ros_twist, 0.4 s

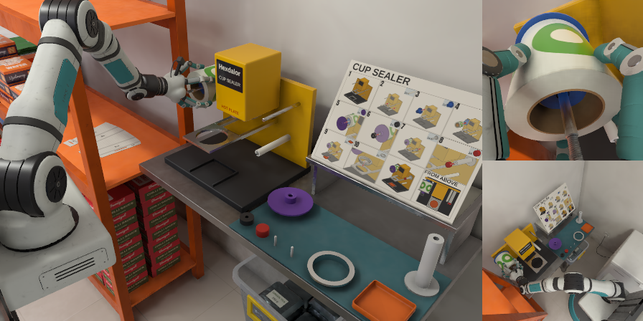R 703 448 1052, 96 5 -26, -23 -32 -92, 117, tips 0 -66 147, 62 -20 147, 40 54 146, -39 54 147, -61 -20 147. Base. Camera 6 -747 1619, 50 68 -53, 81 -59 0

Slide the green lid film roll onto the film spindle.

twist: {linear: {x: 0.001, y: 0.002, z: -0.003}, angular: {x: -0.01, y: 0.02, z: 0.01}}
gripper: {position: 0.103}
thumb: {thumb_x: 0.000, thumb_y: -0.017, thumb_z: 0.002}
index: {index_x: 0.021, index_y: -0.006, index_z: 0.007}
middle: {middle_x: 0.013, middle_y: 0.017, middle_z: 0.007}
ring: {ring_x: -0.017, ring_y: 0.018, ring_z: 0.008}
little: {little_x: -0.022, little_y: -0.005, little_z: 0.008}
cmd_vel: {linear: {x: 0.000, y: 0.000}, angular: {z: 0.000}}
